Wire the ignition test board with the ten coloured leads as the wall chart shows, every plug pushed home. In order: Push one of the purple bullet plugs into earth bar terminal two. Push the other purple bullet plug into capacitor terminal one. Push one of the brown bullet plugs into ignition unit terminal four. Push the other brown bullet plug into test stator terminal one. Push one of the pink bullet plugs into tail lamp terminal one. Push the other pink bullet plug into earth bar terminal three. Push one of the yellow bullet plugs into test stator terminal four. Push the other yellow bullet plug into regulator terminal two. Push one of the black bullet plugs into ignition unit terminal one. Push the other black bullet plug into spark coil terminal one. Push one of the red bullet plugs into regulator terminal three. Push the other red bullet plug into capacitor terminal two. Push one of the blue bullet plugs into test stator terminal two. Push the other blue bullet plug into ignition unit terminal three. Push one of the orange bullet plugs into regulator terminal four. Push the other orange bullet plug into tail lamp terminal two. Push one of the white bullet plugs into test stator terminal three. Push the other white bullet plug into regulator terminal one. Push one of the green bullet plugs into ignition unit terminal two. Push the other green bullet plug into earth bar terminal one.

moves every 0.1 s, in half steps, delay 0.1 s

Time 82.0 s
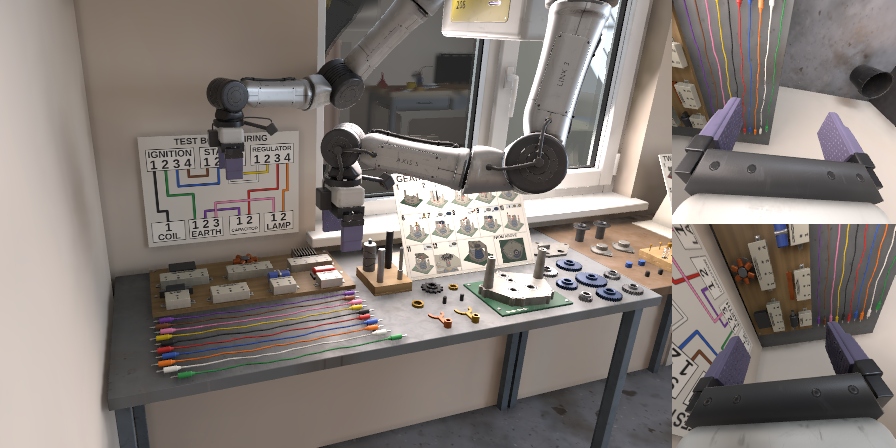C520 R441584560500600500535500406094e505535611 L507596488500600500534500406094e587553473

hold
R502502499
R505506491496498502500
R513512481491494504500
R524518466486492509500
R535524452479490512500
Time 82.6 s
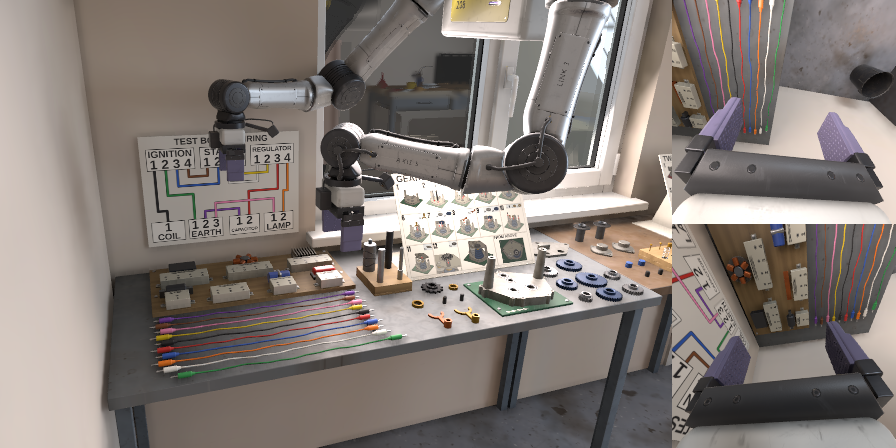C520 R442585558498600497536498407094e506537611 L507596488500600500534500406094e587553473

R546528438472486516500
R558526426467484518500
R570518415460484519500
R583508409454484520500e574540516
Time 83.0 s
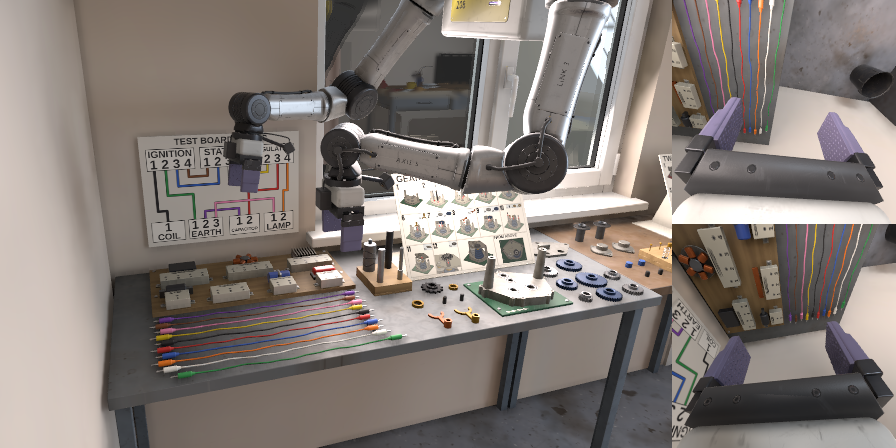C520 R451590546489597478546485412094e516544612 L507596488500600500534500406094e587553473

R596494408449486522500e585540519
R607474409442490523500e596540521
R615452412436492524500
R617430424433496523500
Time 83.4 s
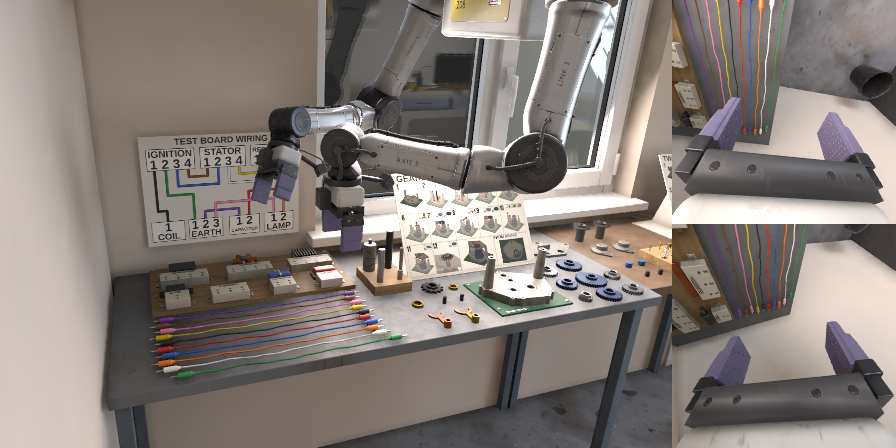C520 R471589526479580444558464427094e533552615 L507596488500600500534500406094e587553473

R614410441433502521500
R611388458430508520500
R603372479429514518500
R592362503431518518500
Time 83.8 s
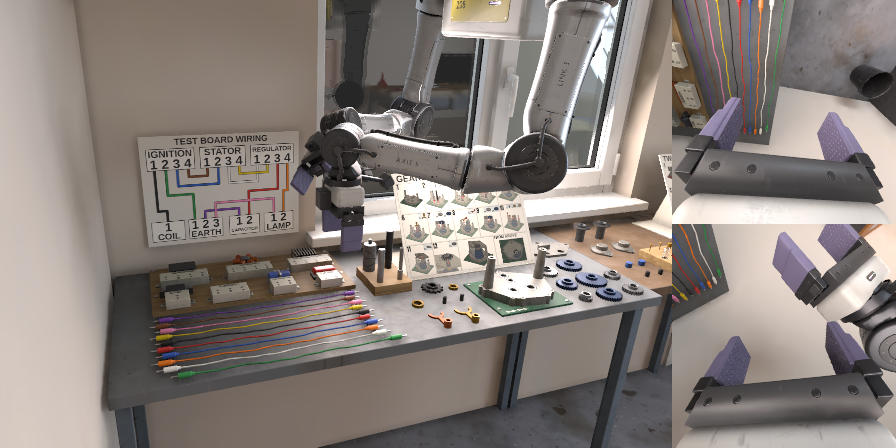C520 R495571513468540414565443449094e557557619 L507596488500600500534500406094e587553473

R578358525433524517500
R564360545438528514500
R553366559442530512500
R541376571447532510500
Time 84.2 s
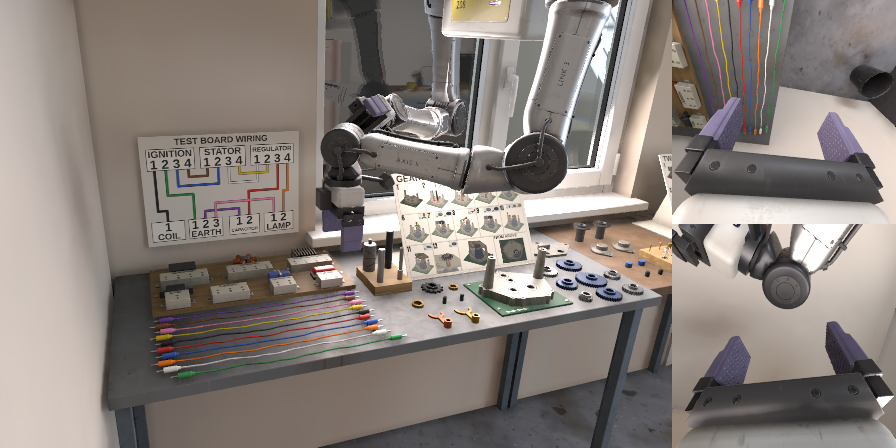C520 R512542518451493413565431469094e581556624 L507596488500600500534500406094e587553473

R533390578452532507500
R526406578459530506500
R519422573465528506500e555476514
R515438564472524502500e543480511
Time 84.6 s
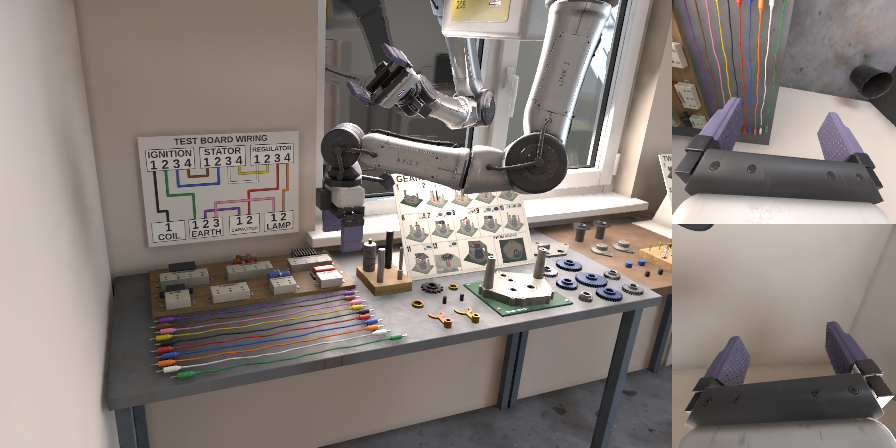C520 R519518533435463434564426479094e600551627 L507596488500600500534500406094e587553473

R511454550479520501500e533484509
R508470536486514502500e522488505
R503484521e512494503
R501496506498502501500e503500501
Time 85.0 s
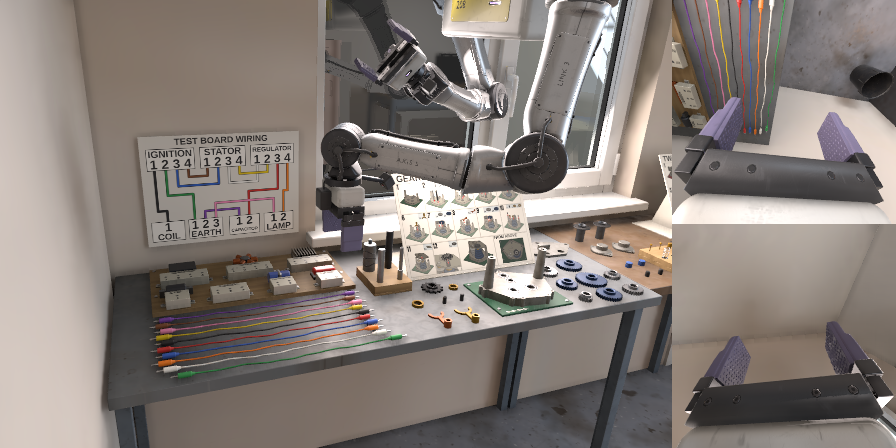C520 R522507545427453451562423482094e607547628 L507596488500600500534500406094e587553473

hold
hold
R500500500
hold
L498496496
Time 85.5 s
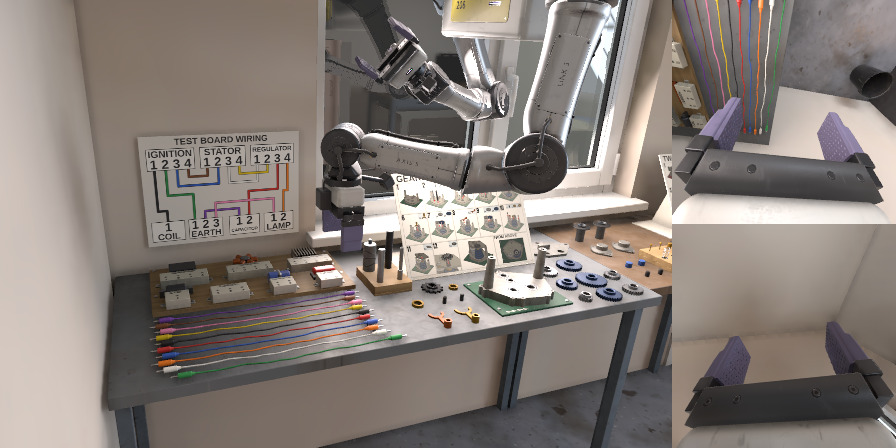C520 R522507545427452452562424482094e608547629 L507596488500600500534500406094e587553473

L496488491498502505500e499492479
L493480486497502508500e500486458
L494472478496504511500e499480443
L496464473496504511500e499472429
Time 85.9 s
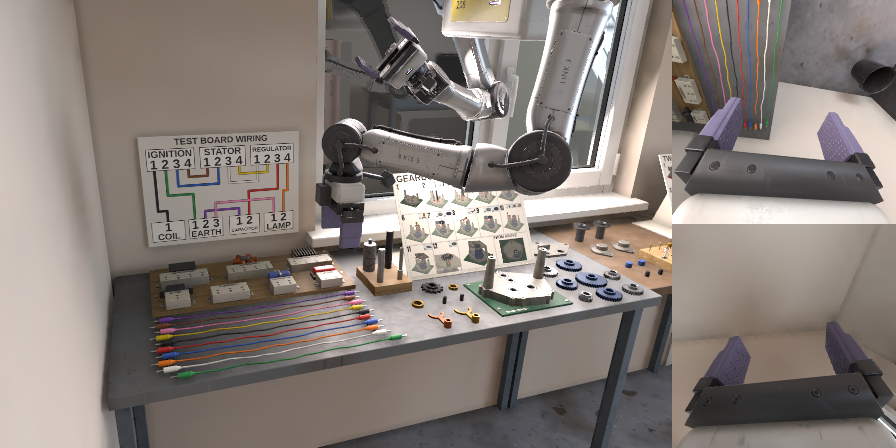C520 R522507545427452452562424482094e608546629 L506593486496600499533500406094e587552469

L502460472496506511500e502462415
L512458470498506510500e504452407
L526460470499506507500e509444403
L541464469e513436403
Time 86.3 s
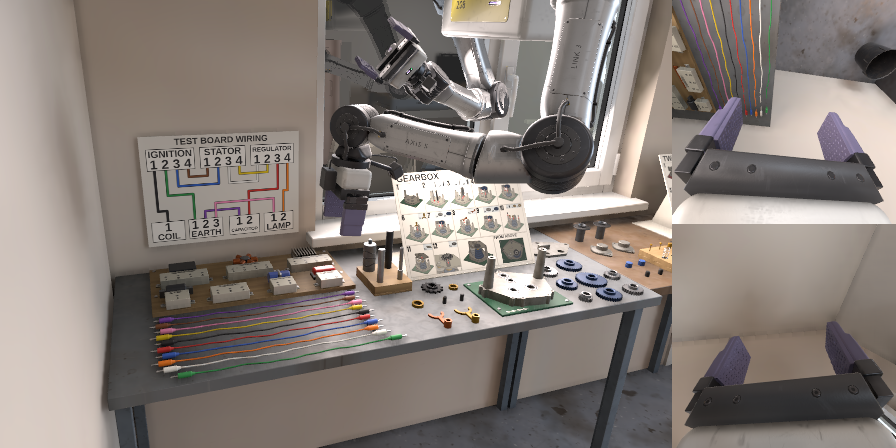C520 R522507545427452452562424482094e608547629 L507585480488599496529500404094e587544452

L553470468502502499500e519430405
L564474467504500494500e522424412
L571478468504498489500e525424422
L573480472504496489500e528428433
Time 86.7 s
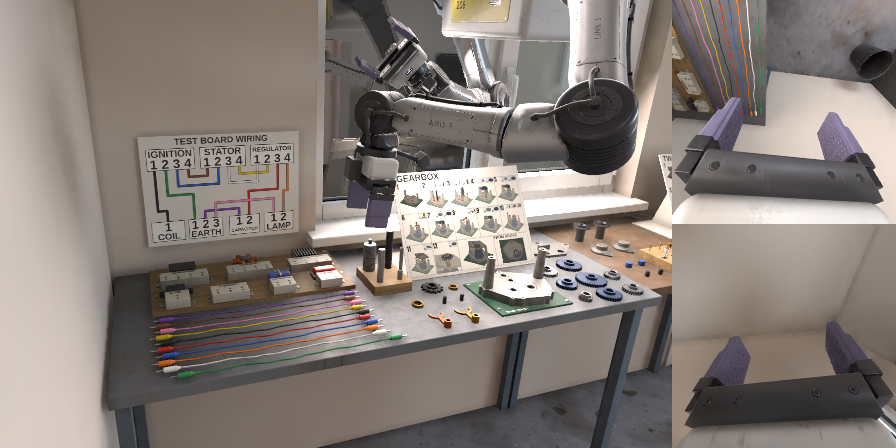C520 R522507545427452452562424482094e608547629 L519578474490599497528500404094e591530432

L570482475504494489500e529436444
L563486479504492489500e526446457
L550488483504494489500e521458470
L532492489503496492500e513472481
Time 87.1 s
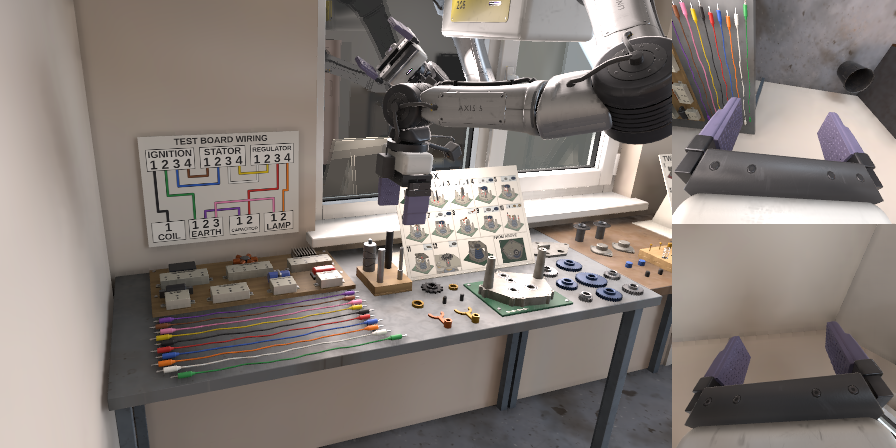C520 R522507545427452452562424482094e608547629 L533575469497600499533500406094e597516420

L518496496e506486490
hold
hold
hold
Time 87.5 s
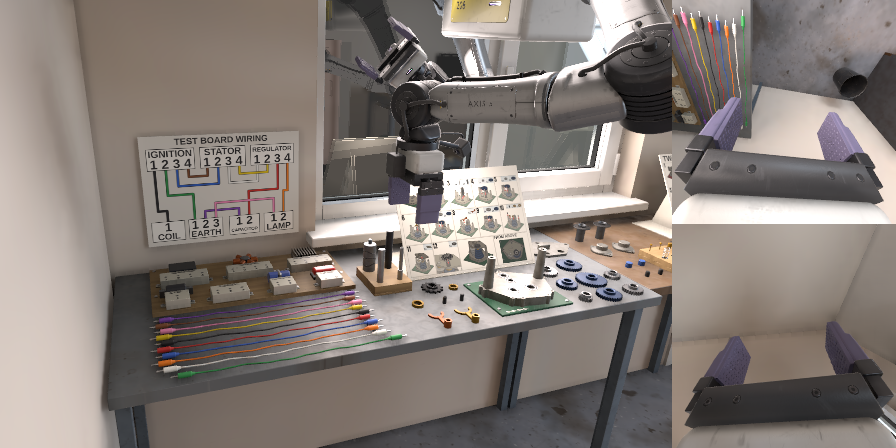C520 R522507545427452452562424482094e608547628 L537574468500600500534500406094e599512417

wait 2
B500500496
B501500489
B502500479
B503500470
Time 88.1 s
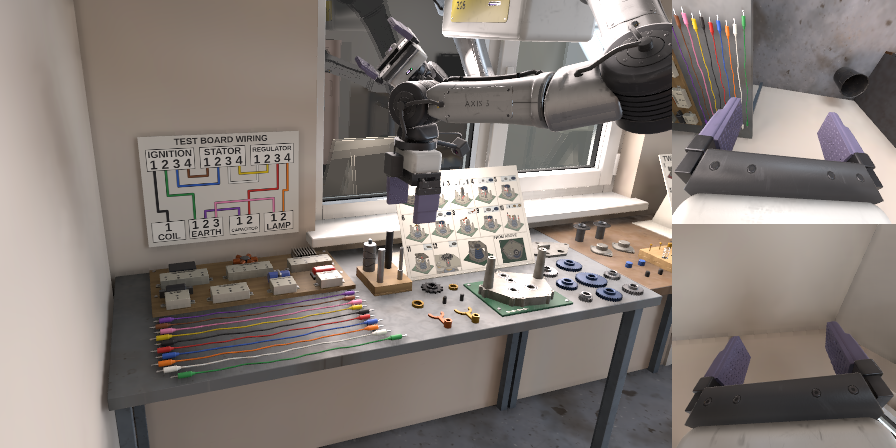C520 R522507546426452453562424481094e609547628 L536574468500600500533500405094e597512417

B503500461
B504500453
B505501446
B506501439
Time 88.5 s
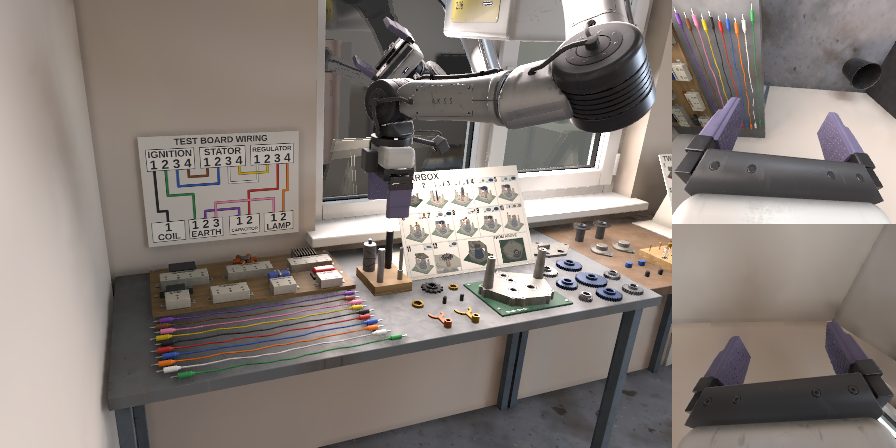C520 R520507554421452461559424474094e615547626 L525574475500600500522500403094e581512417

B506501433
B506501427
B507502423
B508502420
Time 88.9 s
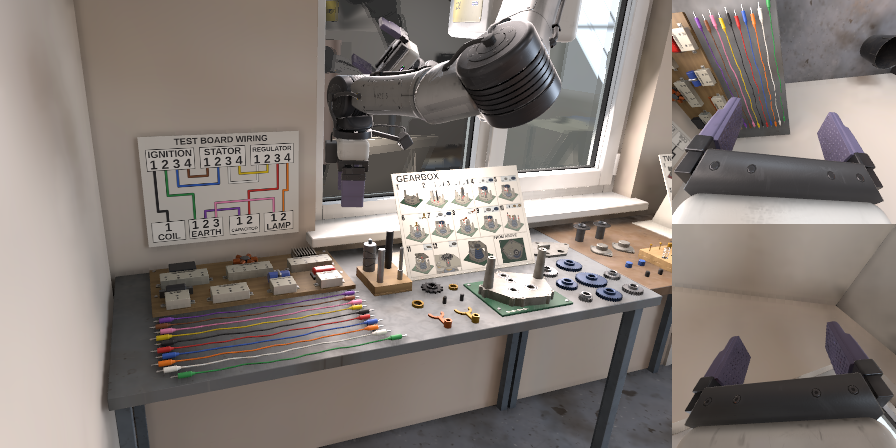C520 R519507568415452477553424463094e626547620 L508574489500600500503500400094e552512422

B508503417
B507504416
B507504416
B507504417
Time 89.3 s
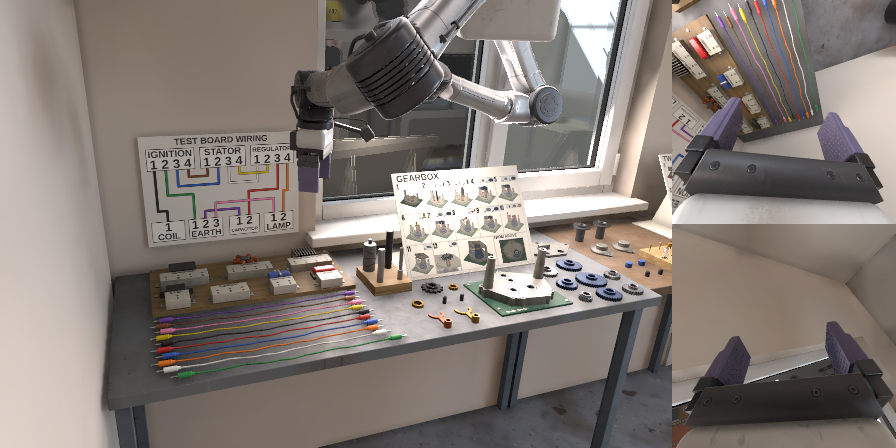C520 R521507584412452498543424452094e637547609 L492574510500600500479500402094e518512434

B507504418
B506504421
B505505425
B504505429
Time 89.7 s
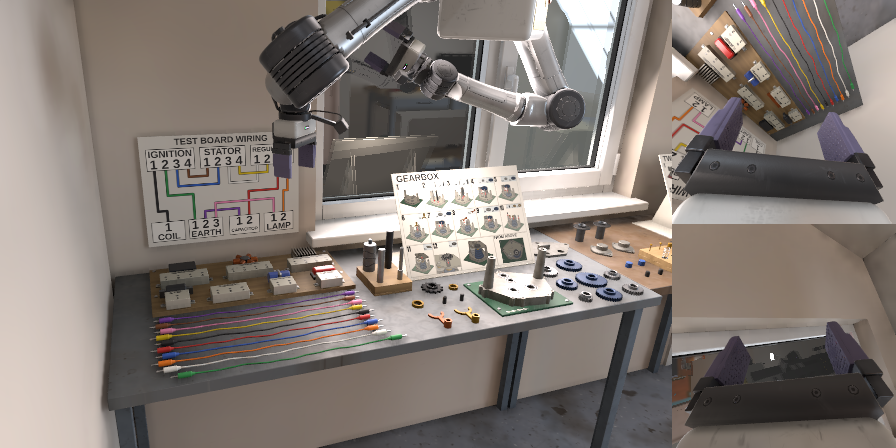C520 R526507598414452519530424443094e646547595 L481574534500600500456500410094e488512454

B504505435
B503504441
B503504448
B502503456
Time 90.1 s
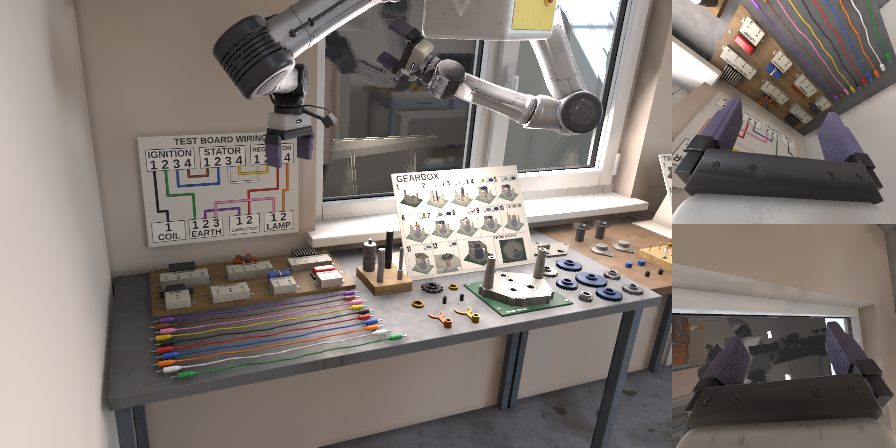C520 R534507608420452536518424438094e650547581 L477574554500600500439500420094e468512474

B502502465
B501502473
B500502482
B500501491
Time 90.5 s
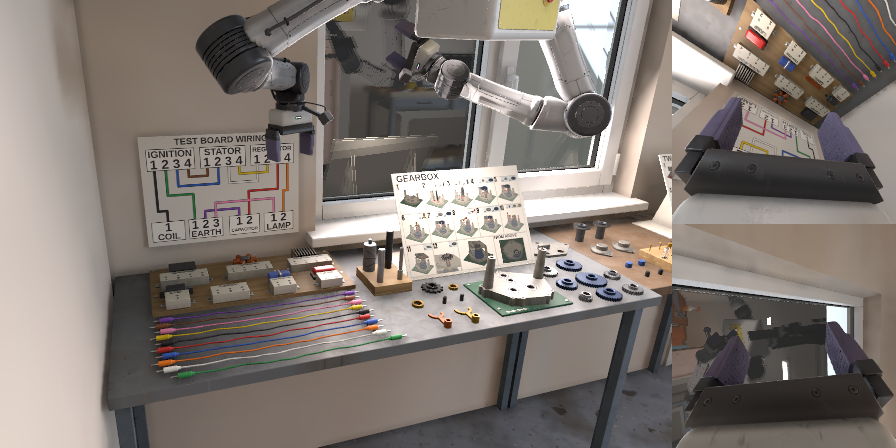C520 R539507613424452544511424436094e652547573 L476574565500600500431500428094e459512487

hold
hold
hold
hold
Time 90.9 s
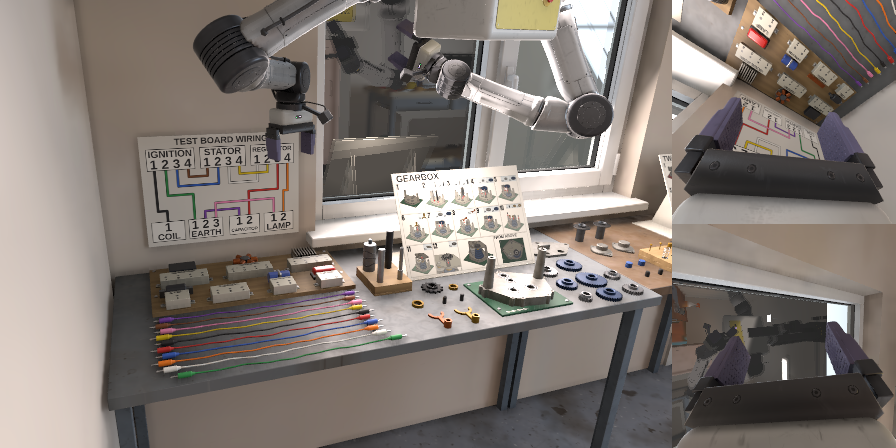C520 R540507613425452546510424436094e652547572 L476574567500600500430500429094e458512488

hold
R500504500 L500504500
R500512500e500512500 L500512500e500512500
R500524500e499526498 L500524500e500526500
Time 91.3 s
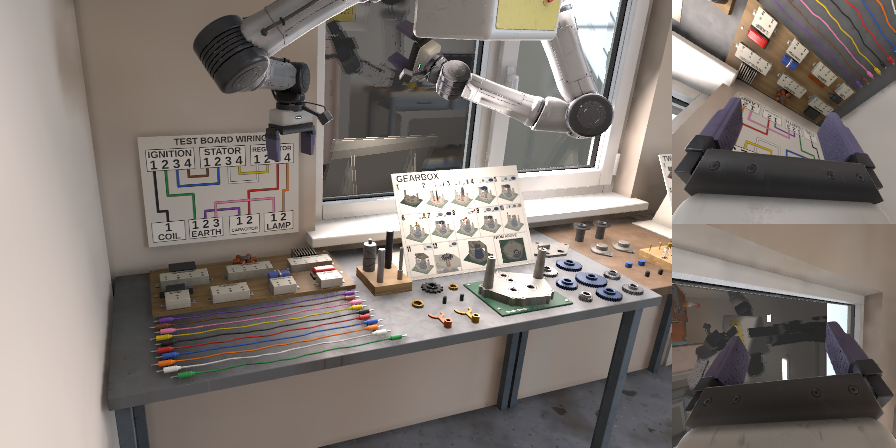C520 R540508613425452546510424436094e652547572 L476575566500600500430500429094e458512488

R500536500e499538498 L500536500e500538500
R500544500e501542502 L500544500e500542500
R500554500e504544509 L500554500e503546501
R500550500e503542505 L500550500e503544501
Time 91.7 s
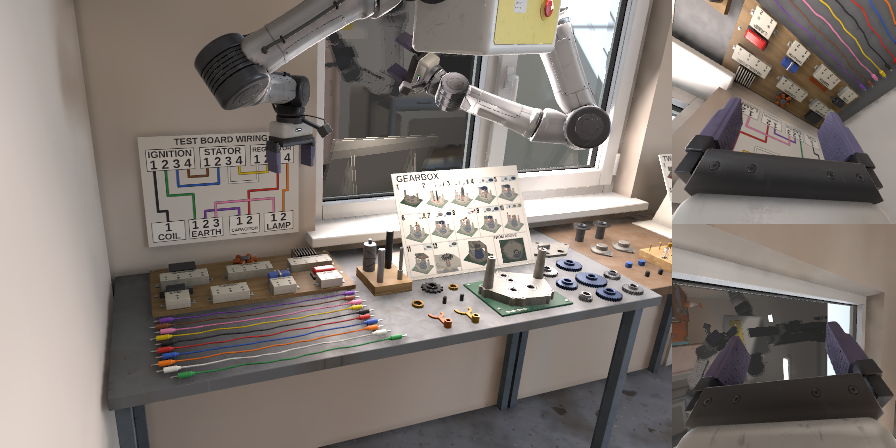C520 R540516613425452546510424436094e652554572 L476583567500600500430500429094e458519488

R500542500e501542502 L500542500e500542500
R500540500e499542498 L500538500e500540500
R500542500e500542500 L500542500e500542500
R500544500e500542500 L502544499e500542500
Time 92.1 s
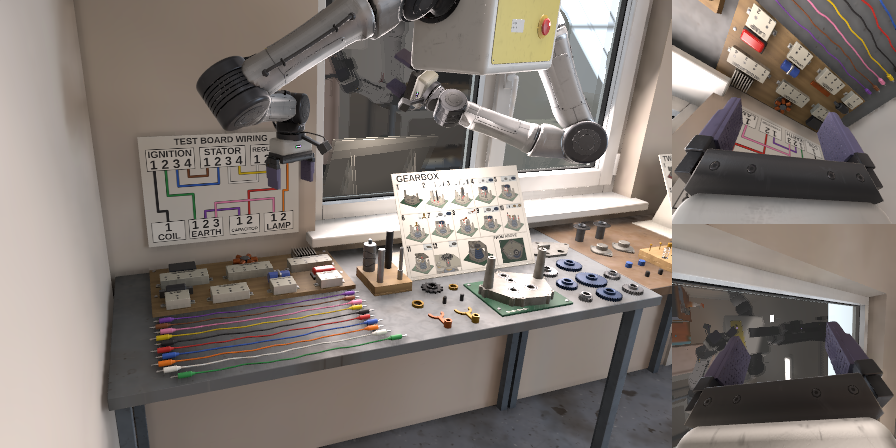C520 R540526613425452546510424436094e653563573 L476593567500600500430500429094e458529488

R500540500e499542498 L500540500e500542500
R500540500e499542498 L500540500e500542500
R500542500e500542500 L500542500e500542500
R500544500e500542500 L500544500e500542500
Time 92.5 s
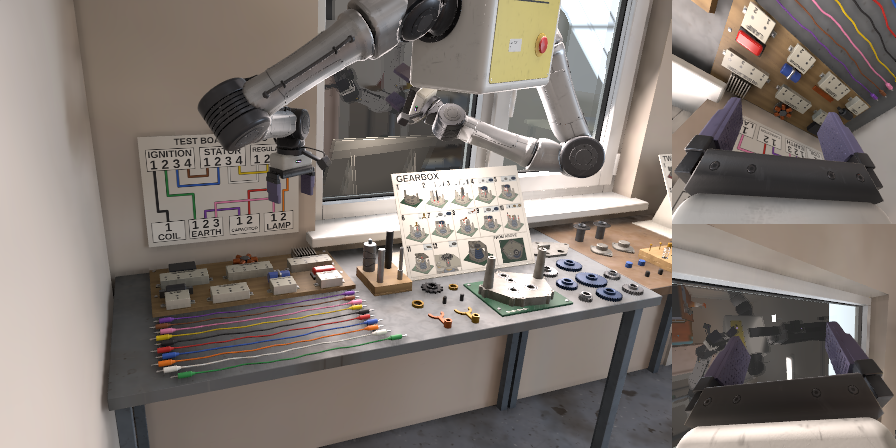C520 R540534613425452546510424436094e653572573 L476602566500600500430500429094e458538488

R500542500e500542500 L500542500e500542500
R500540500e499542498 L500540500e500542500
R500540500e499542498 L500540500e500542500
R500542500e500542500 L500542500e500542500
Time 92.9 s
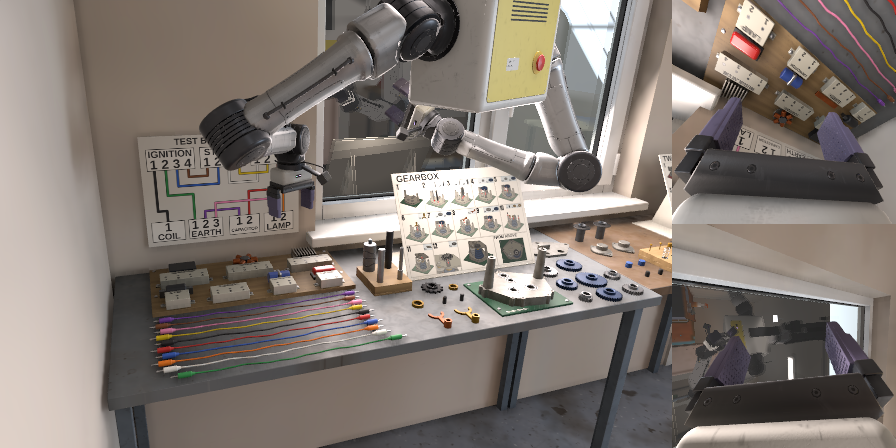C520 R540543613425452546510424436094e653581573 L476611567500600500430500429094e458547488

R500544500e500542500 L500542500e500542500
R500540500e499542498 L500540500e500542500
R500532500e497542493 L500534500e497538499
R500522500e496534491 L500524500e497530499
